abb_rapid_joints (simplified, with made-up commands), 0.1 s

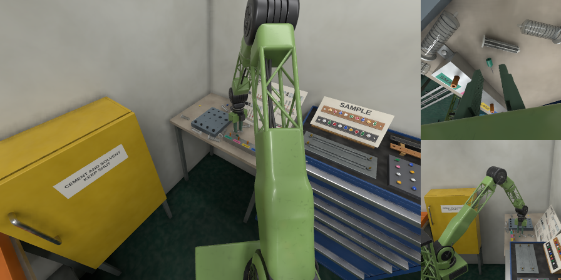R joints 3 45 106 -8 38 154, 809 -60 41, -15 -8 -99, 49 -87 0, 29. Torso joints 616. Base. Head -5 44. Camera 21 187 741, 72 -6 -69, -9 -100 0
MoveAbsJ [2.9,44.6,105.7,-8.3,38.3,154.4], v10, fine, tool0;
g_MoveTo 29.4;
Set_torso [616.3];
Set_base [0.0,0.0,0.0];
Set_head [-5.2,44.0];

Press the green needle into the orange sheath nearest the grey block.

MoveAbsJ [2.7,45.7,105.8,-9.0,37.7,155.2], v100, fine, tool0;
g_MoveTo 18.5;
Set_base [-0.1,0.0,0.0];
